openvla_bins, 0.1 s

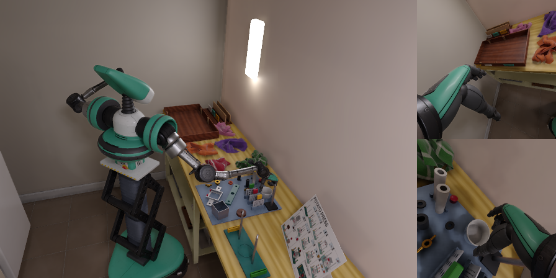R 363 295 1750, -4 85 52, 83 -26 49, 62, tips 15 -6 124, 15 99 125, 6 44 75, -10 40 67, -21 39 60. L -500 -287 1971, -4 86 52, -50 43 -75, 96, tips 15 12 123, 21 -106 124, 4 -106 125, -13 -107 122, -28 -104 102. Base. Camera 2044, 4 -85 -52

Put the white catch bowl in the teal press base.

128 128 128 128 128 128 165 128 128 128 128 128 128 128 128 128 128 128 128 128 128 128 128 128 128 128 128 128 255 128 128 128 128 128 128 128 128 128 128 128 128 128 128 128 128 128 128
